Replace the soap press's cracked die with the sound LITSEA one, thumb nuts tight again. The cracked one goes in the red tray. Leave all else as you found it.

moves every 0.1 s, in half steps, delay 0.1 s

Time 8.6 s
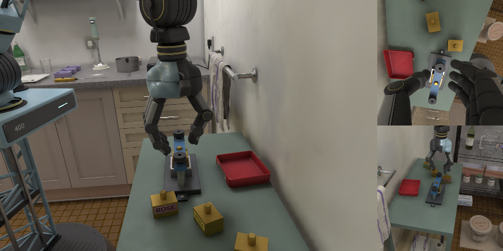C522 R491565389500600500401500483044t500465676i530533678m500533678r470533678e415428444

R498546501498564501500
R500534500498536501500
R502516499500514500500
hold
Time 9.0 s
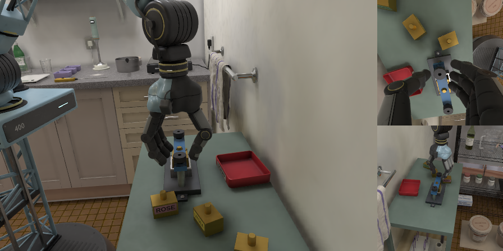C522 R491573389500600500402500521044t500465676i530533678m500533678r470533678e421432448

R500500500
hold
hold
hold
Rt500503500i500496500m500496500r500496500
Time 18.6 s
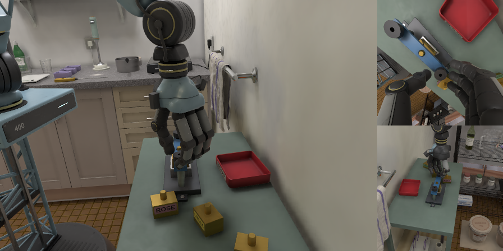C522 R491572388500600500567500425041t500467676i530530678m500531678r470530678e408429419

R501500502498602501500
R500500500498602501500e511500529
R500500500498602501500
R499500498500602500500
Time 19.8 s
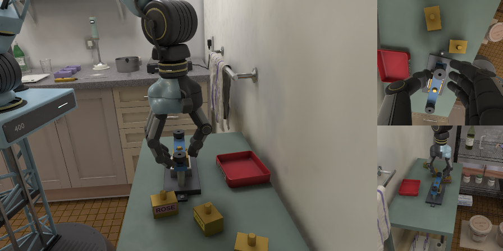C522 R491572389500600501401500485041t500467676i530530678m500531678r470530678e417430440

R500500500498600501500
R501500502500578500500
R500504500500550500500e518512531
R499504498500522500500
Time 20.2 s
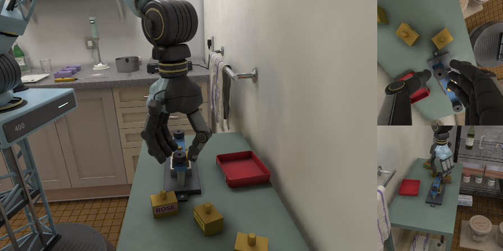C522 R491573389500600501412500548041t500467676i530530678m500531678r470530678e422433449

hold
hold
R499500498500500500500
hold
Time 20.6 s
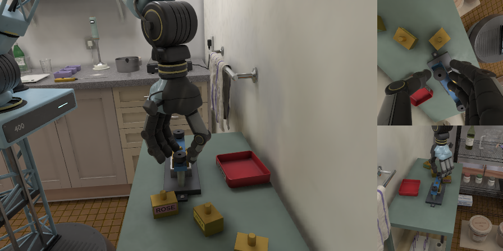C522 R491573388500600501414500550041t500467676i530530678m500531678r470530678e422433450

hold
hold
Rt500503500i500497500m500497500r500497500e504504510
R502500499t500505500i500495500m500495500r500495500
R503500501t500505500i500495500r500495500e511508517
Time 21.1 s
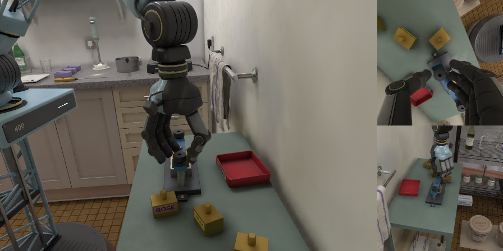C522 R491573388500600501414500551038t500468676i530529678m500530678r470529678e423434450

R502500499500498500500t500505500i500495500m500495500r500495500e511506517
Rt500505500i500496500m500495500r500496500
R500500500498496501500t500503500i500499500m500499500r500499500
R500500500500488500500t500507498i500497499m500497499r500497499
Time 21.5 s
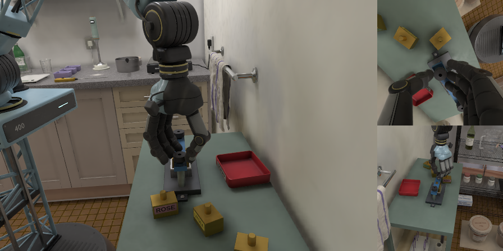C522 R491573389500600500413500550028t500473676i530524678m500525678r470523678e424435453

R500500500500472500500t500513495i500494498m500493498r500494498e489492479
R500500500500442500500t500514495
R498498501500414500500i500494499m500491498r500494499
R498498501500398500500t500511497
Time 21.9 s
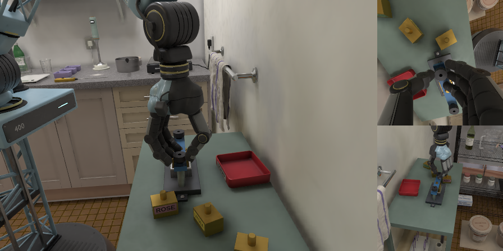C522 R492573389500600500403500524026t500476675i530518676m500526678r470518676e423434450

R498498501502396499500t500509497i500499500m500491498r500499500
R498498501502398499500t500506498i500502500m500493498r500502500
R498498501500398500500t500504499i500503501m500494499r500503501
R497498499500398500500t500502499i500503501m500495499r500503501
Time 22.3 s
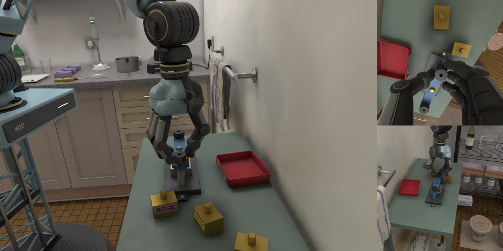C522 R491573389499600500416500446026t500476675i530518676m500526678r470517676e418431441

R497498499502398499500i500503501r500503501
R499500498502400499500
R500500500502400499500i500501500m500494498r500501500
R500500500502398499500t500506499i500499500r500499500
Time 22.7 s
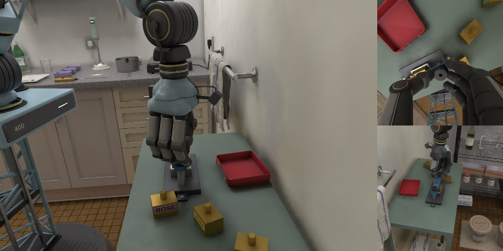C522 R491573389500600500463500407027t500475675i530520677m500526678r470520677e416430435

R500498500502398499500t500507498m500493498
R500498500502398499500i500498499r500498499e480496461
R500500500500400500500i500499500r500499500
R500500500500400500500t500505499m500494499
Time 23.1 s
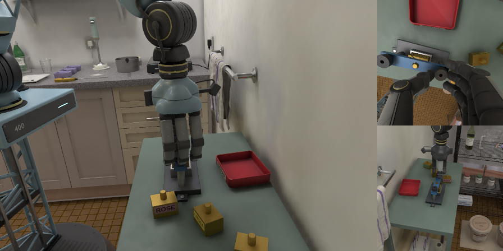C522 R491573389500600500533500406027t500476676i530519677m500526678r470519677e412429428

R500498500500400500500t500504499
R500500500502398499500i500501500r500501500
R500500500502398499500t500503499m500495498
R500500500501398502500t500502499i500502500r500502500
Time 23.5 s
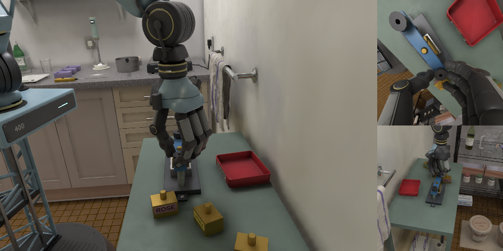C522 R491573388500600500586500450027t500475676i530519677m500526679r470519677e409429422

R500500500501400502500t500501500i500502501m500496499r500502501
R501500502500400500500t500502500i500501501m500495499r500501501
R500500500502398499500t500505499i500499500m500494499r500499500
R498500501502398499500
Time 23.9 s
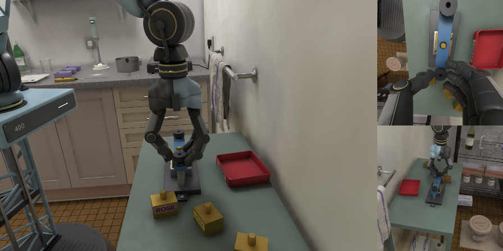C522 R491573388500600499598500518028t500474676i530521678m500525678r470521678e406429415

R500500500501398502500m500495499e484508456
R498500501500400500500t500503499
R501500502500400500500t500502499i500501500m500496499r500501500
R500500500500400500500
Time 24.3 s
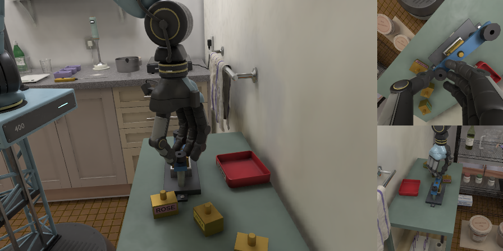C522 R491572388500600500556500583027t500474676i530520677m500525679r470519677e402431405

R500500500501398502500t500502499
R500500500501398502500
R500500500502398499500t500504499m500496499
R500500500502400499500t500505499i500499500m500495499r500499500
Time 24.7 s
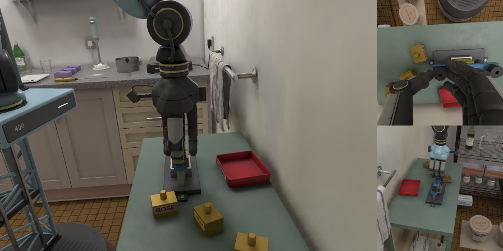C522 R491573388500600500496500600028t500474676i530521677m500525679r470520677e400433399

R498500501500400500500
R500500500500400500500
R498500501500398500500t500504499
R500500500500398500500t500503499m500496499
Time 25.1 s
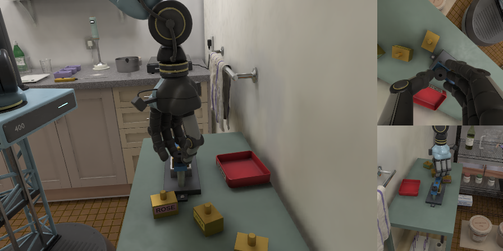C522 R491572388500600500432500574027t500474676i530520677m500525679r470520677e397436391

R500500500500398500500i500501500r500501500
R498500501500402500500t500502499e484532444
R498500501500424500500m500497499e483536442
R500500500500452500500e485534450
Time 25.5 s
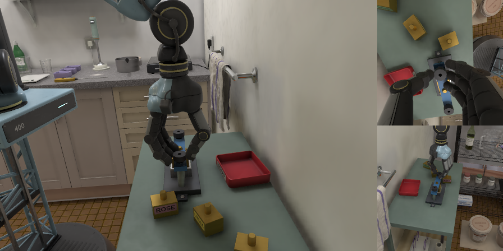C522 R491572388500600499400500508028t500474676i530520677m500525679r470520677e393443378

R500500500502478499500t500504499m500496499
R500500500t500505499i500499500m500495499r500499500
Rt500506499
hold
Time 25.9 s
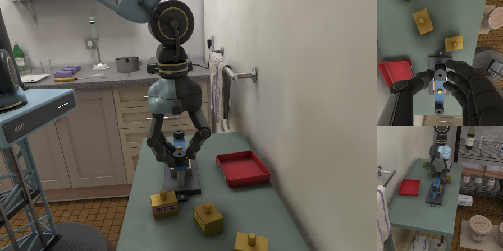C522 R491572388500600500400500499027t500475676i530520677m500525679r470520677e392446374

Rt500505499
Rt500502499m500497499
R498502501t500499500m500499500e500510488
Ri500501500m500501500r500501500e497516481
R497504499t500499500i500502500r500502500e496518479
R498502501500506500500t500499500m500502500e499510487
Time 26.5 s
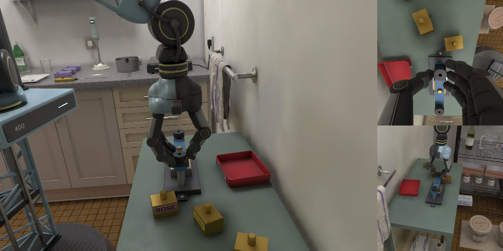C522 R491573388500600500400500499029t500473676i530520677m500525679r470520677e391447373

R498500501500516500500t500498500i500502500m500502500r500502500
R500498500500538500500t500495500i500506500m500505500r500506500
R500498500500568500500t500492499i500508500m500505499r500509500
R500500500498588501500t500494499i500508500m500503499
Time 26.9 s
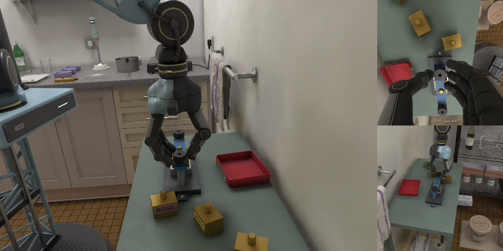C522 R491573388500600500401500511033t500471676i530523677m500528679r470522677e391447372

R500498500498596501500t500498500e519464559
R500498500500596500500
R500498500500598500500t500501500
R499500498500600500500
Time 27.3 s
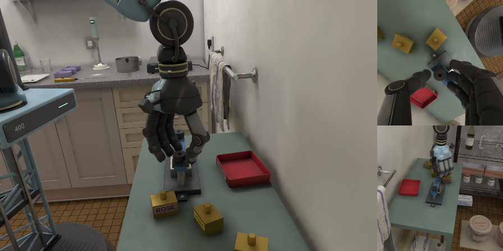C522 R491573388500600499427500568041t500466676i530530678m500531678r470530678e394440383

R500500500500600500500
R501498502500602500500
R500498500500602500500
R500500500500602500500
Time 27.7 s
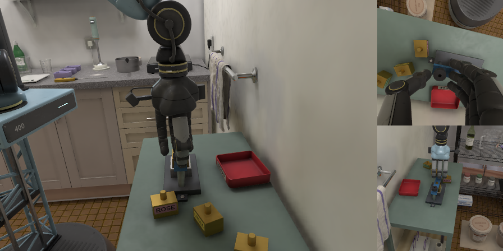C522 R491572388500600500489500599040t500467676i530531678m500531678r470530678e398436392

R500500500500602500500
R500500500498602501500
R500498500498602501500
R498500501500602500500
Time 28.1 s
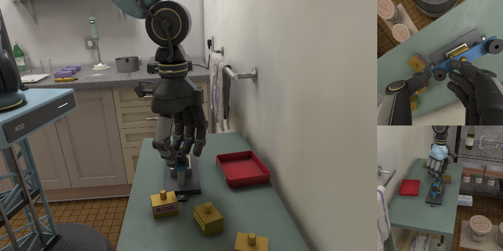C522 R491573388500600500564500577040t500467676i530531678m500531678r470530678e402432404

R498500501500602500500
R500500500500602500500
R501500502500602500500
R500500500500602500500e512494530
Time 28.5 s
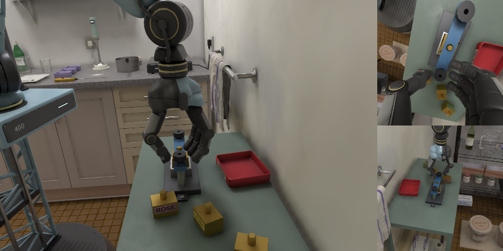C522 R491573388500600500597500524040t500467676i530531678m500531678r470530678e404430410

R500498500500602500500
R500498500500602500500
R500500500498602501500
R500500500498602501500
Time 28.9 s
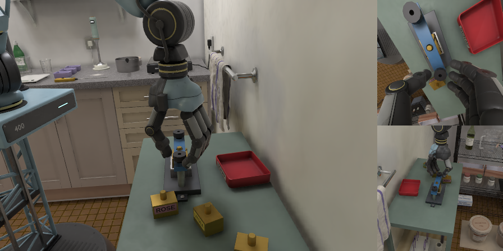C522 R491572388500600500584500446040t500467676i530531678m500531678r470530678e408429418

R500500500500602500500
R500500500500602500500
R498500501500602500500
R500500500498600501500e514500529
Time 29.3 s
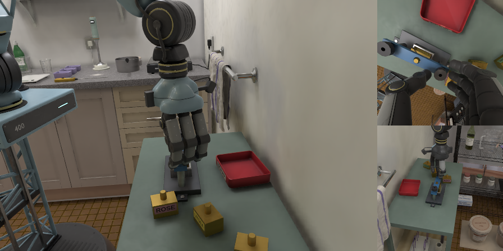C522 R491572388500600500537500407040t500467676i530531678m500531678r470530678e410429423

R500500500498600501500
R500500500500602500500
R500500500500602500500
R500500500500602500500
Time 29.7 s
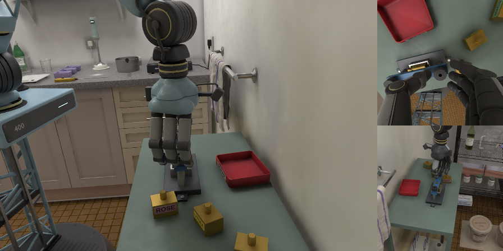C522 R491573389500600500458501409040t500467676i530531678m500531678r470530678e413429431

R500500500498602501500
R500500500498602501500
R500500500498602501500
R500500500500602500500
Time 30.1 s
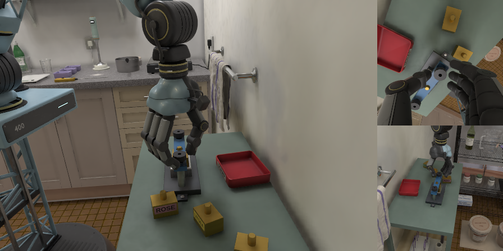C522 R491572389500600500409500459040t500467676i530531678m500531678r470530678e417430439

R500500500500602500500e515508531
R500500500500604500500
R500500500498594501500
R501502502498568501500e520512539
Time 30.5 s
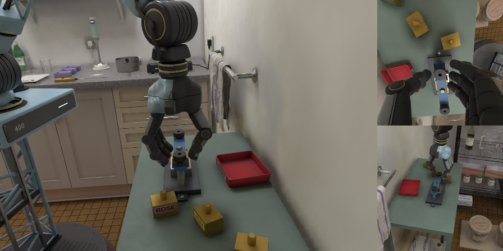C522 R491573388500600501404500529040t500467676i530531678m500531678r470530678e420432446

R500504500500538500500e519512533
R500504500500516500500
hold
hold
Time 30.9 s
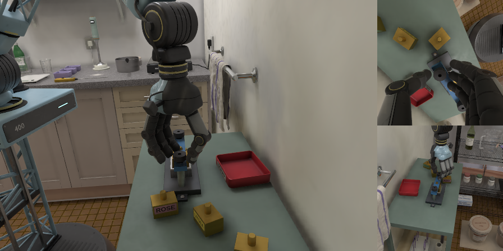C522 R491573389500600500415500552040t500467676i530531678m500531678r470530678e423434450

R500500500500498500500t500501500
Rt500504500i500497500m500496500r500497500e506504510
Rt500505500i500493500m500495500r500496500
R500500500500498500500t500505500i500495500e508508516
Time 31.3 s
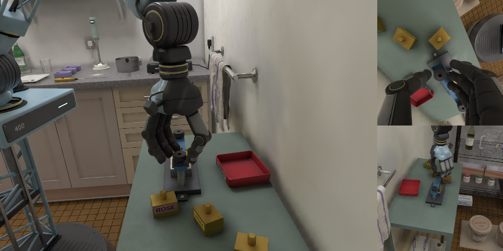C522 R491573389500600500414500552039t500468676i530530678m500530678r470530678e423434451

Rt500505500i500496500m500495500r500496500e505506511
Rt500505500i500496500m500495500r500496500
R500498500
R500498500500496500500t500501500i500501501m500499500r500501501
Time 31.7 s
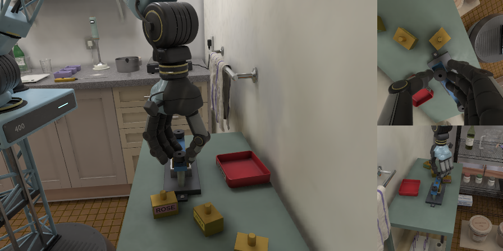C522 R491573389500600500414500551028t500473676i530524678m500525678r470525678e424435453

R500500500500484500500t500507498i500499500m500496499r500499500
R500500500500468500500t500514494i500496498m500492497r500495498
R500500500500442500500t500517494i500493498m500491497r500493498
R498498501500416500500t500514494i500495498r500495498
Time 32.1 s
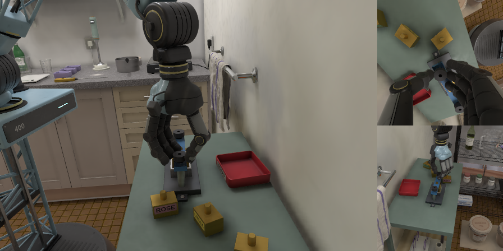C522 R491573388500600500409500541027t500475676i530522677m500525678r470523677e424434452

R498498501500400500500t500514495i500496499m500489497r500497499
R497498502500396500500t500513496i500498500
R497498502502398499500t500512496i500499500r500499500
R496498500502398499500t500511496i500501500m500489497
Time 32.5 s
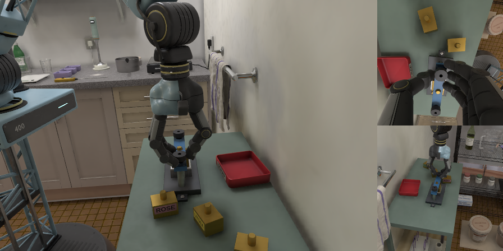C522 R492573389500600500404500471026t500477675i530516676m500526678r470518676e420432443

R497498499502398499500t500509497m500490497r500501501
R497498499500398500500i500502501
R497498499500398500500t500508498r500502501
R497498499502398499500
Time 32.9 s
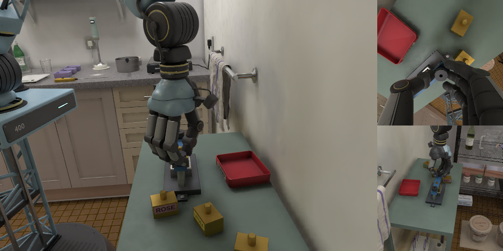C522 R491573389500600500439500421026t500477675i530517676m500526678r470518676e417430438

R497498499502398499500t500507497i500501500m500491497
R499498498502398499500t500507498m500492498
R499498498500398500500t500506498i500501500r500501500
R499498498502398499500m500491498
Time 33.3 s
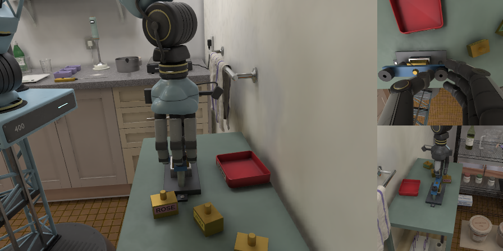C522 R491573389500600500506500400026t500476676i530519677m500526678r470519677e413429431

R500498500502398499500
R500500500502398499500t500507498
R500500500500398500500
R500498500500398500500
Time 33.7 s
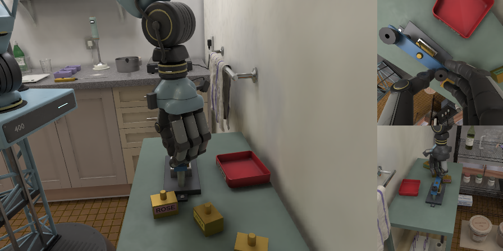C522 R491573389500600500570500429026t500476676i530519677m500526678r470520677e410429424

R500498500500400500500
R500500500501400502500e485502457
R500498500501406502500
R500496500502422499500
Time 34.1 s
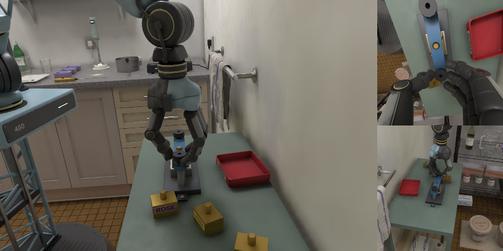C522 R491573388500600499600500492026t500476676i530519677m500526678r470520677e407429418

R501494502502448499500
R500494500500474500500
Rt500506498
hold
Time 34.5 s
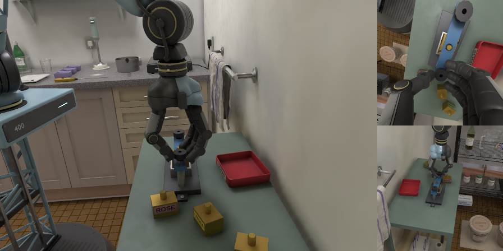C522 R491572388500600500595500532026t500476676i530519677m500526679r470520677e405429413

hold
Rt500505498
hold
hold
R506486498500506500500
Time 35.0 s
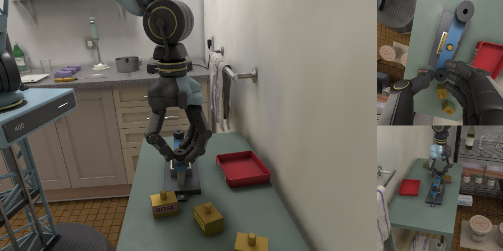C522 R491572388500600500595500532026t500476676i530519677m500526679r470520677e405429413

R519476493500516500500t500507498m500490497
R550484478500542500500r500499500
R581512463500568500500i500499500
R601552457500582500500
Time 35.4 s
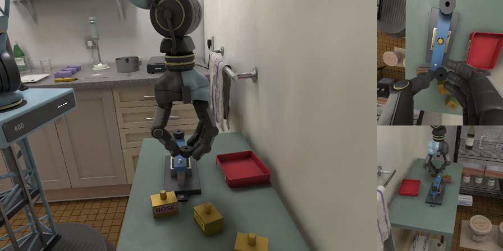C522 R497569385500600500599500513026t500477676i530519677m500526679r470520677e407430414

R599582459500584500500
R580600466500568500500
R557602474499548498500t500505498i500501500m500491497r500501500
R529578486498526497500t500505499m500491498
